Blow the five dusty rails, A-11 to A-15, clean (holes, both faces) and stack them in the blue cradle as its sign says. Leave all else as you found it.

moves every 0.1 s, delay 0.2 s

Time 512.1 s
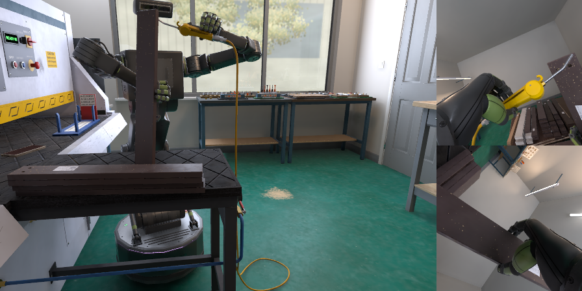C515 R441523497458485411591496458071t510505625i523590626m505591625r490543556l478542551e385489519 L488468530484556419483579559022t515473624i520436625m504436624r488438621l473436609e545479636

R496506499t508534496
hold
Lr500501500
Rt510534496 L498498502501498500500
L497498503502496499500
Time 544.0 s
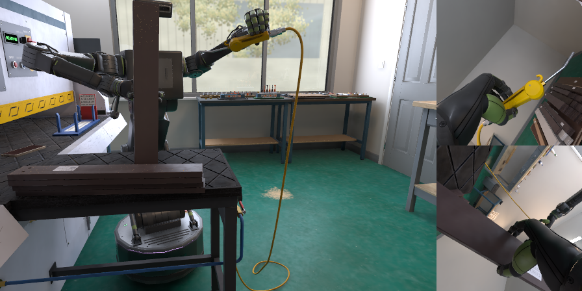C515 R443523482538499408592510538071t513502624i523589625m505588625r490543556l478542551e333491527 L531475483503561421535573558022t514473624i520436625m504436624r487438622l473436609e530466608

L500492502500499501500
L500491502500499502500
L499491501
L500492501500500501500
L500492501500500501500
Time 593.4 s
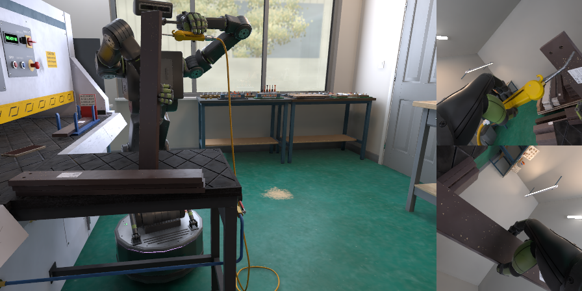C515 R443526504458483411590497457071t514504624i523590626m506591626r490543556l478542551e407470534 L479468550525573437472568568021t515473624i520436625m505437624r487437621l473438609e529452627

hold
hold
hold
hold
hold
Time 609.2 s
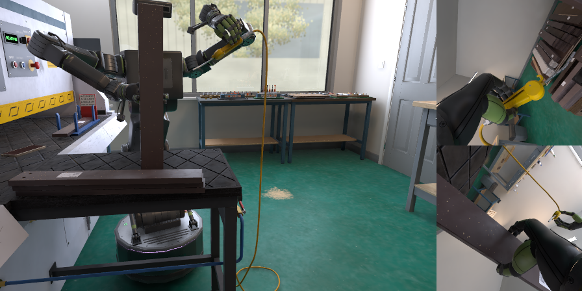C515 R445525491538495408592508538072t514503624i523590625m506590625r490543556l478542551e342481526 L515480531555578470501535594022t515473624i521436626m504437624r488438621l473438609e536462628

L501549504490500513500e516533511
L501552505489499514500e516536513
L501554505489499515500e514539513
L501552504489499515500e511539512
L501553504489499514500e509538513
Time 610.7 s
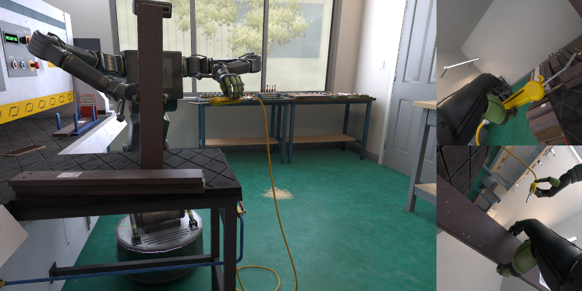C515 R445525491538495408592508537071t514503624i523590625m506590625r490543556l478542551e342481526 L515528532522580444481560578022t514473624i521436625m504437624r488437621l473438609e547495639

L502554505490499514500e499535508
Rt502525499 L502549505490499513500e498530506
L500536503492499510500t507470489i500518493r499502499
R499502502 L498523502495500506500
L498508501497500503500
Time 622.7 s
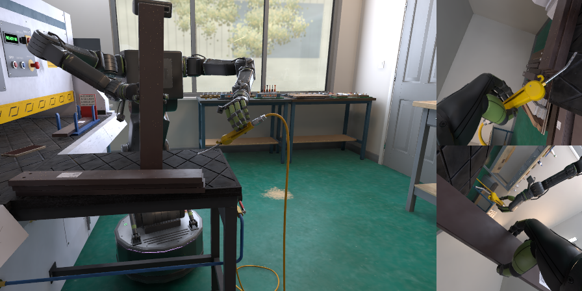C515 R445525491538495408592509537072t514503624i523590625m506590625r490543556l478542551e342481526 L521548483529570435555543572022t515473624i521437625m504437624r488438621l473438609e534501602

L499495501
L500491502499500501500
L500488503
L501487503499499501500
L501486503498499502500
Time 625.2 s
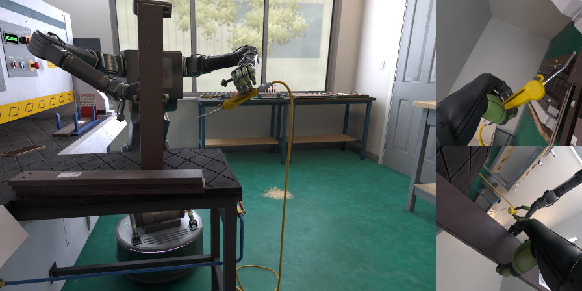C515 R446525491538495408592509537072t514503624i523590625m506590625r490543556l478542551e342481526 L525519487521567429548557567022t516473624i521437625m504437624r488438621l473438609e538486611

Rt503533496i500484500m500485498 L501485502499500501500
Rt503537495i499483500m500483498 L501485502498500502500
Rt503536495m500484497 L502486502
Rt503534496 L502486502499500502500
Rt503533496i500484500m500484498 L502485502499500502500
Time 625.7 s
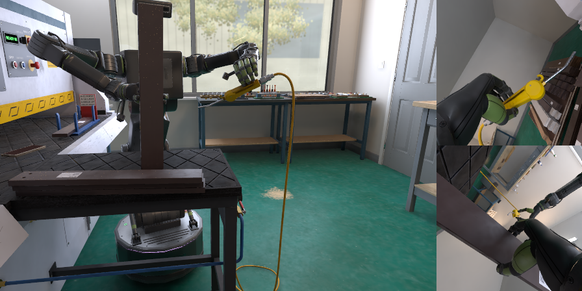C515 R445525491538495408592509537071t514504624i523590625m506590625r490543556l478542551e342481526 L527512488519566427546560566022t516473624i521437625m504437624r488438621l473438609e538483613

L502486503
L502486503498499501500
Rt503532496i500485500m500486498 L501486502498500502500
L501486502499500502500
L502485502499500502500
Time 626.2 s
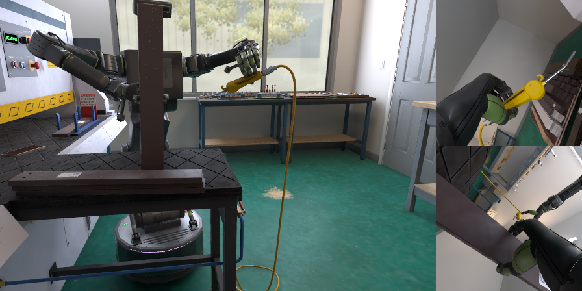C515 R445525491538495408592509537071t514504624i523590626m506590625r490543556l478542551e342481526 L528505489516565426544563564022t516473624i521437625m504437624r488438621l473438609e538479614

Rt503531497 L501486502t505470489
Rt503529497i500486500m500487498 L501487502499500501500
Rt502528497i500487500 L500490502499500501500
L500493502
Rt502527498m500488499 L500496501
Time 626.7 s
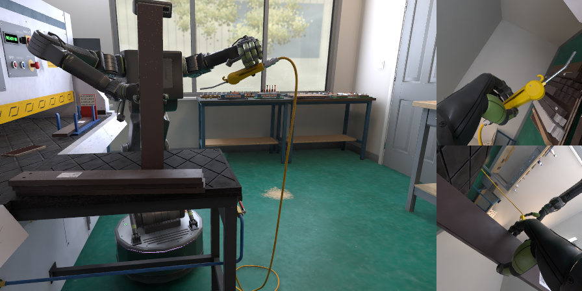C515 R445525491538495408592509537071t514504624i523590625m505590625r490543556l478542551e342481526 L529499489515564425543565563022t516473624i521437625m504437624r488438621l473438609e538476615

Ri500488500m500489499
Rt502526498i500489500
Rt502525498
hold
hold
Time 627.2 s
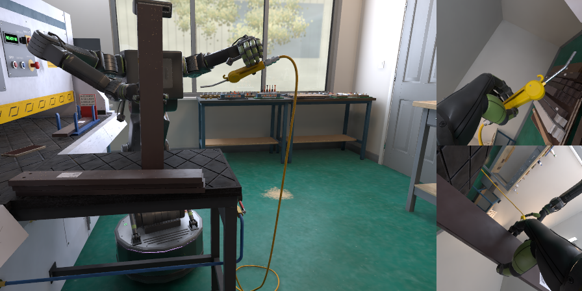C515 R445525491538495408592508537071t514503624i523590625m505590625r490543556l478542551e342481526 L529498489515564425543565563022t516473624i521437625m504437624r488438621l473438609e537476615

hold
Rt501524499m501490499
hold
Ri500490500
hold
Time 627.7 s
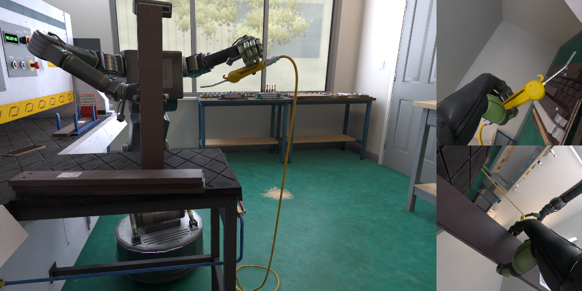C515 R445525491538495408592508537072t514503624i523590625m506589625r490543556l478542551e342481526 L529498489515564425543565563022t516473624i521437625m504437624r488438621l473438609e538476615

Rt501527498i500489500m500489499
Rt501529498i500488500m500488499 L499497501
L499496501
L499494501499500501500
L500491502
L501489502499499502500
L500487502
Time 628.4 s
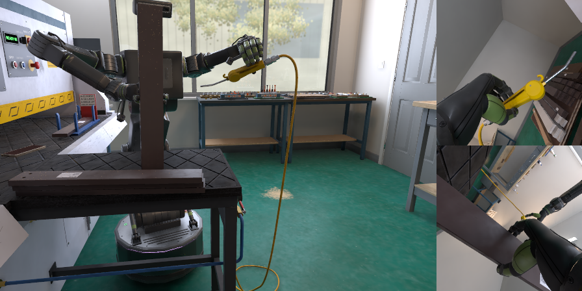C515 R445525491538495408592508538071t513503624i523590625m505590625r490543556l478542551e342481526 L529497489514564424542565563022t516473624i521437625m504437624r488438621l473438609e537475616

L500486502499500501500
L500486501499500502500
L500487501
L500487502499500501500
L501487502499500501500
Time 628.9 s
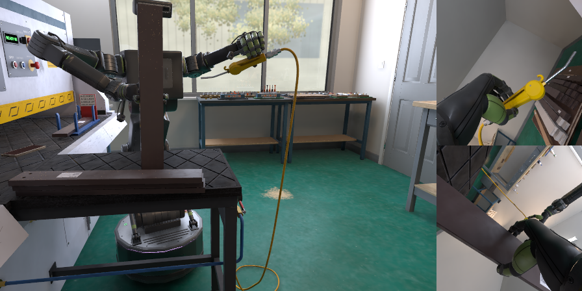C515 R445525491538495408592508537071t513503624i523590625m505590625r490543556l478542551e342481526 L530491490512563423540567562022t516473624i521437625m504437624r488438621l473438609e536471616

L501487502499500502500
L500486501
L500487501500500502500
L500486502
L501487502499500501500
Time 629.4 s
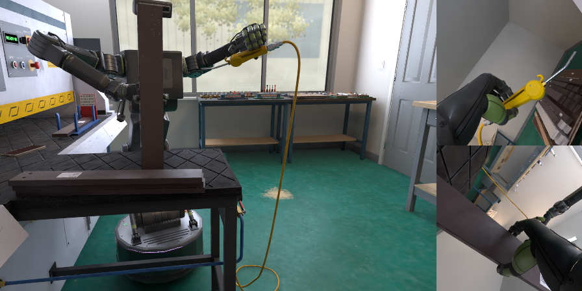C515 R446525491538495408592508537071t513503624i523590625m505590625r490543556l478542551e342481526 L531485490511562423539569561022t516473624i521437625m504437624r488438621l473438609e535468617

L501487502499500502500
L501487502499500502500
L500486502499500501500
L500486501499500501500
L500487501499500502500
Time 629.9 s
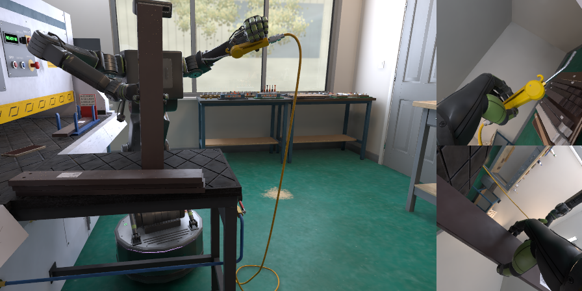C515 R445525491538495408592508537071t513503624i523590625m505590625r490543556l478542551e342481526 L532479491508562422537571560022t516473624i521437625m504437624r488438621l473438609e534465617

L500489502
L500490502
L500490501500499502500
L500491501
L499492501499500501500
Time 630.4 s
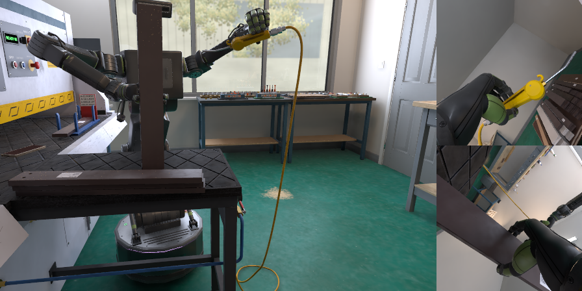C515 R445525491538495408592508537071t514503624i523590625m505590625r490543556l478542551e342481526 L533473491507561421536572560022t516473624i521437625m504437624r488438621l473438609e532462617

L499492501499500501500
L500492501500500502500
L500491501
L499491502500500501500
L499491502499500501500
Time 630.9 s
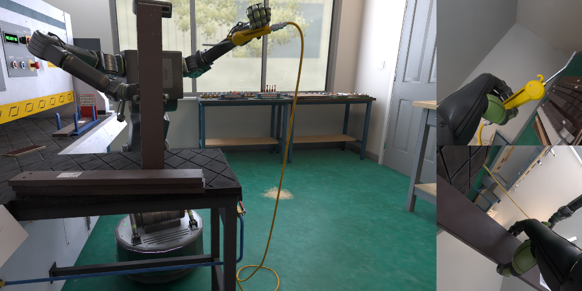C515 R445525491538495408592508537071t514503624i523590625m505590625r490543556l478542551e342481526 L533470491505562421533573559022t516473624i521437625m504437624r488438621l473438609e531460617

L499492501499500502500
L500492501e499501497
L500492501e498499497
L500492501500499501500e497498498
L499491501500499502500e497497498
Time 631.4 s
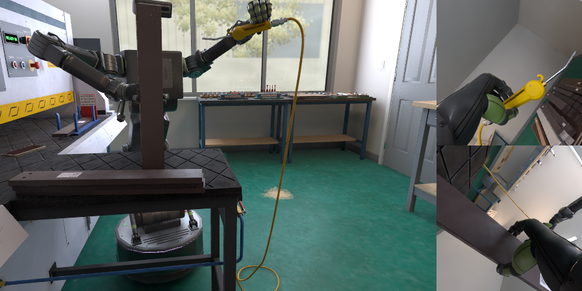C515 R445525491538495408592508537071t514503624i523590625m505589625r490543556l478542551e342481526 L533466491503561421532574559022t516473624i521437625m504437624r488438621l473438609e530460617

Rt500529497i500487500m501488498 L499491502
L499491502500500501500
L499492501
Rt499528498 L499492501499500502500
L499492501
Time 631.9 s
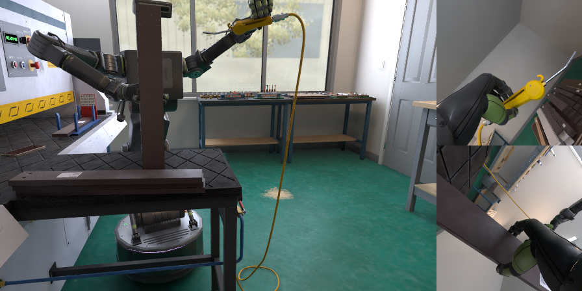C515 R445525491538495408592508537071t514503624i523590625m506589625r490543556l478542551e342481526 L534462491502561421530575559022t516473624i521437625m504437624r488438621l473438609e529458616

Rt499527498i500488500m501489499 L500492501
L500491501500500501500t504470489
L499491502500500502500
L499492502
L499492501500500501500
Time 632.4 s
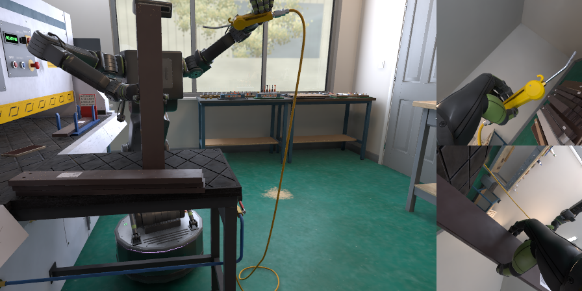C515 R445525491538495408592508537071t514503624i523590625m506589625r490543556l478542551e342481526 L534459491501561421528576559022t515473624i521437625m504437624r488438621l473438609e528457616

L499492501500500502500
L499491501
L500492502
L499494502499500501500
L499496501e502504498
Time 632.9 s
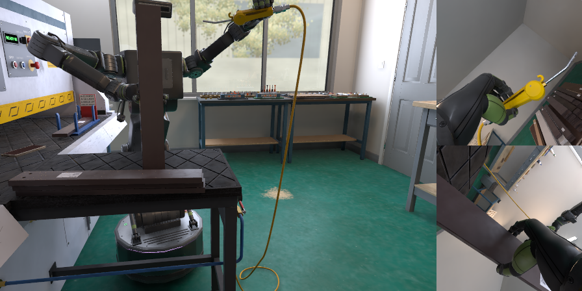C515 R445525491538495408592508537071t514503624i523590625m506589625r490543556l478542551e342481526 L534455491499561421527577559022t515473624i521437625m504437624r488438621l473438609e526455615

Le502504497
hold
hold
Rt498527498i501488500
L498498503500499500500t505474491i499515495m500505498
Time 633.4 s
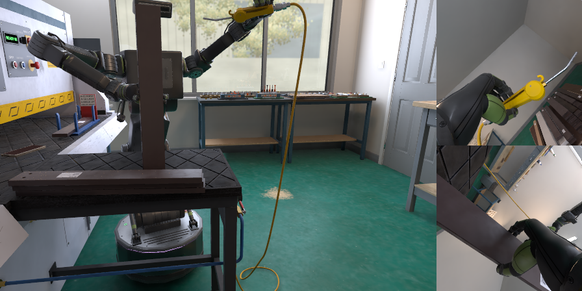C515 R445525491538495408592508537071t514503624i523590625m506589625r490543556l478542551e342481526 L534455491498560420526577558022t515473624i521437625m504437624r488438621l473438609e527456615

L499498506499497500500t505480494i499512496m500503499r501502499
L500497511496494499500t504484496i499510497m500502499
L499496518493491498500t504486497i499508498r500501500
L499496524492488498500t503488497i499507498m500501499r500499500
L498495528491486497500t503488498i499506499m500501500
L498496528491486497500t503488498i499505499m500501500
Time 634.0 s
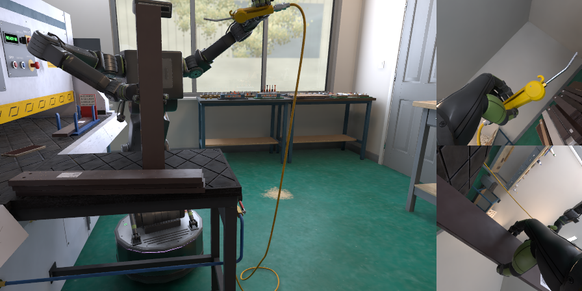C515 R446525491538495408592508538071t513503624i523590625m506590625r490543556l478542551e342481526 L535454496508555417521581555024t515476625i521436625m504437624r488438621l473438609e532457626

L499496527490486497500r500499500
L499496526490485497500t501486497i500506498e510513519
L500496525491486497500t500486497m500501499
Rt501527498m500488499 L499496523492488497500t500486497r499500500
L499497517494491498500
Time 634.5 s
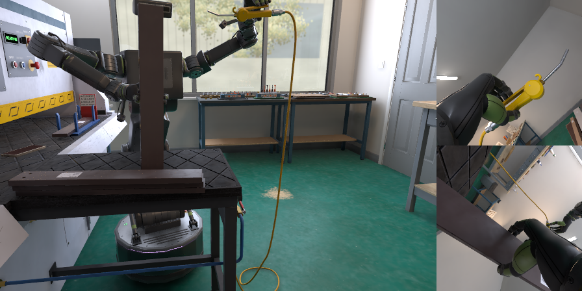C515 R446525491538495408592508538071t512504624i524590625m506590625r490543556l478542551e342481526 L536451511533538414512589544030t517479626i520434626m504435625r488435621l473438609e539464638

L499497510496494499500t500487497i500506498
L500498504
Lt499487498
Rt503527498
Li500507499
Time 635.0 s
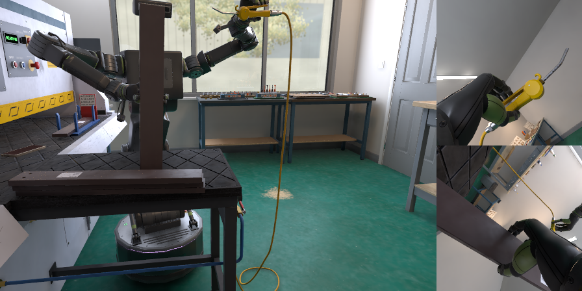C515 R446525491538495408592508538071t511504624i524590625m506590625r490543556l478542551e342481526 L537450517544530416509592537031t517480625i521433626m504434624r487435621l473438609e540466640

hold
Rt504526498i499488500
L499499501t498486497
hold
hold
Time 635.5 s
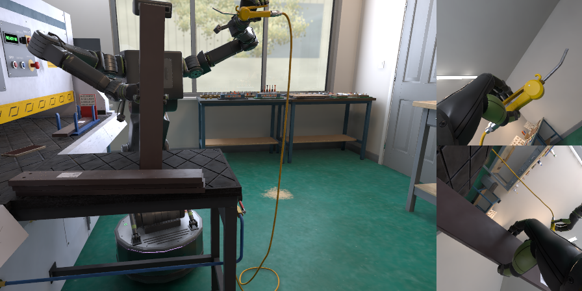C515 R446525491538495408592509538071t512504624i523590625m506590625r490543556l478542551e342481526 L537450517544530416509592538032t517480625i521434626m504434624r487435621l473438609e540466640

hold
hold
Rt505526498
Lt498487498r501501500
hold
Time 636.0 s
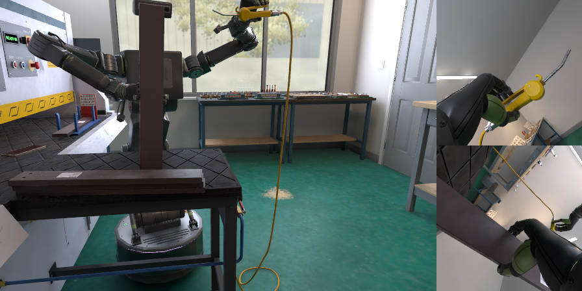C515 R446525491538495408592509538071t512504624i523590625m506590625r490543556l478542551e342481526 L537450517544530416509592538031t516480625i521434626m504434624r487435621l473438609e540466640

hold
R499496502 L500500502500499499500
R499490502e493501503 L501501504500498499500
R500482500501500500500e490501504 L502503509500496498500
R500476498501501499500t499524498i499488500m499489498e490500504 L501505513500494497500
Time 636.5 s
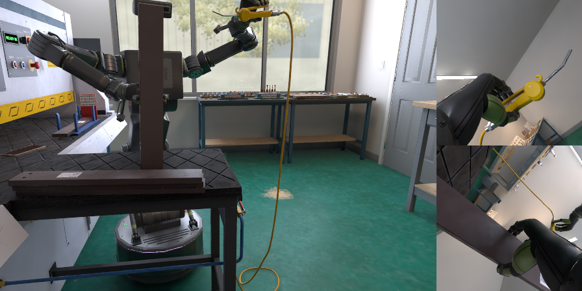C515 R445525491538496408592509538071t515504624i524590625m507590625r490543556l478542551e341481527 L537451517545530416509592538032t515481625i521434626m504434625r488434622l473438609e540466641

R499477496503504497500t496523498e495501502 L502506516499492496500
R499483492506506495500t495523499m499490499e499504500 L504508517499491496500
R500488487509508494500t496522499i499489500e503505498 L505509516500490497500
R499490483511510493500 L505508515500491497500
R499491481511512492500 L504508516500491496500
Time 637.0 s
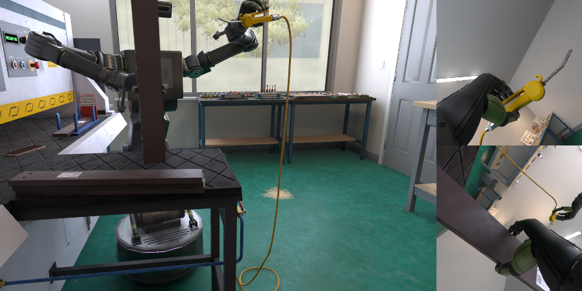C515 R445516488532501405595502532071t517504624i524591625m507590625r490543556l478542551e338482528 L540455524557527423509592538032t515481625i521434626m504434625r488434622l473438609e541468644

R498492483511512492500t498526498i499488500m500489499 L504509517500491496500
R497492485512512492500t498527498m500488499 L504509517499491496500
R496493486512511492500i499487500 L505509517499490496500
R495493487512511492500 L505510517500490496500
R495494488512512492500 L504510517500490496500
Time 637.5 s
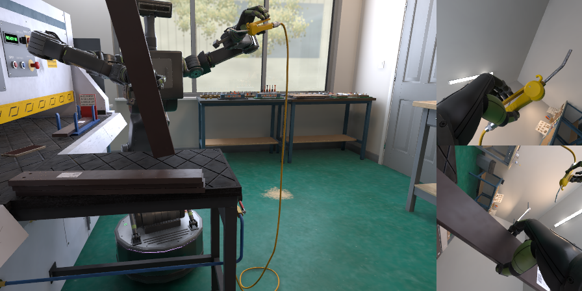C515 R444513478513520403598483509071t516504624i525591625m507590625r490543556l478542551e342480526 L543460533571522433508592539032t515481625i521434626m504434625r488434622l473438609e542470646

R494494489512512492500e509492499 L504509516500490496500e503509499
R494496491511511492500e508492500 L505508516499491496500
R493497493511512492500e507495499 L505508515499492496500
R493499496512512492500 L504507514500492497500
R492500497512512492500 L503506512500493497500
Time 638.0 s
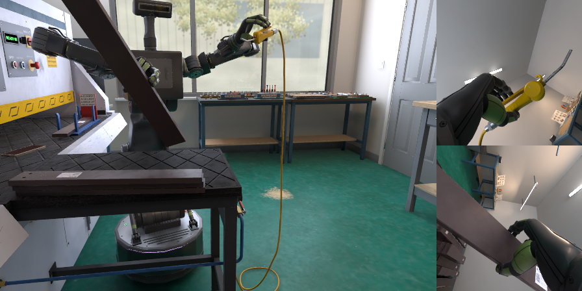C515 R440513471497541409594469483071t516504624i525590625m507590625r490543556l478542551e346477526 L547466542583516447508592539032t515480625i521434626m504434625r488434622l473438609e544474646

R493502498512511493500 L502506511500493497500
R493502499512511493500 L502505511500494497500
R494502502512512493500 L502505510500495498500
R494503505511512492500 L502504509500495498500e502508498
R494504507511512492500 L502503507500496498500e502509497
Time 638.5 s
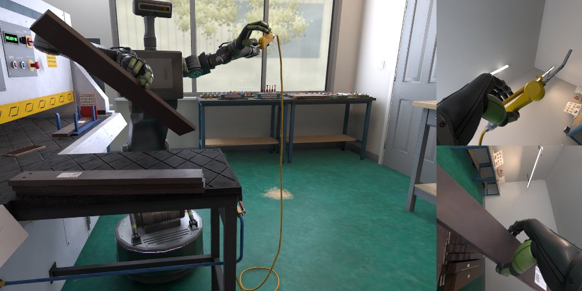C515 R436516470486562423582464456071t515504624i525590625m507590625r490543556l478542551e349477525 L549470548590511458507591540032t515480625i521434626m504434625r488434622l473438609e544476646

R494506508512512493500 L501502507499496498500
R496505510512511493500 L501501506
R497506512512511492500e506498499 L500501505500498499500
R497505514512512492500e506498499 L500500504500498499500
R498505517512512493500e507498499
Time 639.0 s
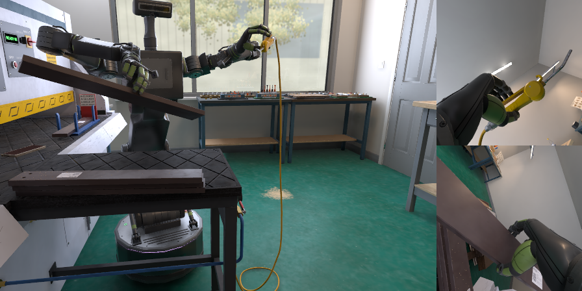C515 R434520474482580443564466432071t515504624i525590625m507590626r490543556l478542551e351477524 L551472551593509464507592539032t515480625i521434626m504434625r488434622l473438609e545479646

R499507519512511493500 L499499502
R501506521512511492500
R502506521512512492500
R503506523512512493500
R504506525512512493500
